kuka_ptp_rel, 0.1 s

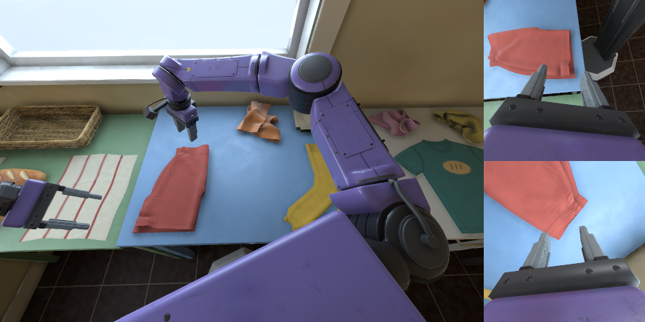R joints 105 14 70 70 85 91 -91, 579 -25 957, 2 8 -100, 90 44 5, 53. L joints 98 83 80 111 104 100 -137, 391 262 990, -25 -66 -71, -79 56 -24, 60. Torso joints 731. Base. Head -24 57. Camera 114 -28 1433, 49 -22 -84, -41 -91 0

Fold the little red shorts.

R: PTP_REL {A1 -0.71, A2 -0.74, A3 -0.07, A4 -1.26, A5 0.02, A6 0.03, A7 3.25}
